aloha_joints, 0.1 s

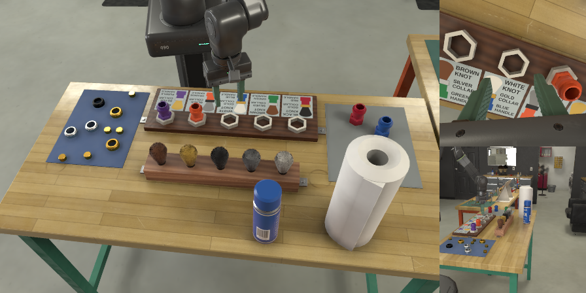R joints -24 42 100 0 38 11, 482 116 879, 0 0 -100, 22 -98 0, 51. Torso joints 482. Camera 1212 88 1566, -64 -1 -77, 6 100 -6
[-0.418, 0.727, 1.749, -0.003, 0.664, 0.200, 0.47, 0.482]

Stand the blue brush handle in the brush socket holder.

[-0.510, 0.766, 1.668, -0.003, 0.708, 0.344, 0.47, 0.482]
